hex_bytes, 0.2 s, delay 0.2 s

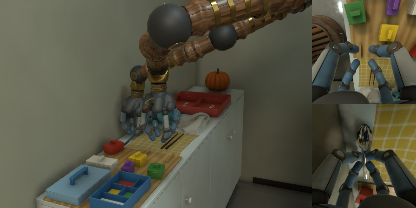R -129 596 1521, -14 99 7, 33 11 -94, 19, tips 0 -20 179, 19 0 178, 0 19 179, -19 0 179. L -3 503 1228, 0 100 0, -94 0 -33, 39, tips 0 30 179, 30 0 178, 0 -29 179, -30 0 179. Base. Camera 1391, -1 29 96, 100 4 0

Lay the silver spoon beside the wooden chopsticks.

7FB805808800800800E53800800800800800800800800800800800800800800800800800800CBD800800800800800800800800800800800800800800800
